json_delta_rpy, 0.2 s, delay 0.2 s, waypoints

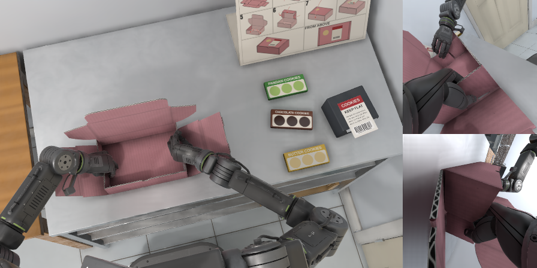R 482 -117 57, 88 0 -47, 0 100 1, 0, tips 12 38 103, 18 47 107, 4 47 106, -10 34 100, -24 41 91. L 435 111 18, -7 0 -100, -3 100 0, 0, tips 13 -35 104, 19 -44 105, 4 -47 106, -10 -40 102, -23 -41 91. Base. Camera 83 -88 1402, 28 -7 -96, -23 -97 0

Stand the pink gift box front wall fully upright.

{"right": {"position": {"x": 0.3, "y": 7.7, "z": -8.3}, "rotation": {"roll": -0.3, "pitch": -5.5, "yaw": -0.4}, "grip": 0.01, "thumb": {"thumb_x": 4.2, "thumb_y": 21.4, "thumb_z": -11.7}, "index": {"index_x": -1.6, "index_y": -18.8, "index_z": -8.2}, "middle": {"middle_x": 0.7, "middle_y": -11.3, "middle_z": -4.9}, "ring": {"ring_x": -1.0, "ring_y": 3.7, "ring_z": 2.9}, "little": {"little_x": 0.1, "little_y": -0.1, "little_z": -0.1}}, "left": {"position": {"x": 0.9, "y": -0.3, "z": -2.4}, "rotation": {"roll": 0.3, "pitch": -0.9, "yaw": 0.4}, "thumb": {"thumb_x": 7.0, "thumb_y": -28.0, "thumb_z": -16.0}, "index": {"index_x": -3.3, "index_y": 16.1, "index_z": -7.9}, "middle": {"middle_x": 0.0, "middle_y": 17.0, "middle_z": -11.0}, "ring": {"ring_x": 0.1, "ring_y": -0.8, "ring_z": 0.7}, "little": {"little_x": -0.3, "little_y": -0.4, "little_z": 0.0}}, "base": {"forward": 0.2, "left": 0.6, "turn_left": 0.0}}
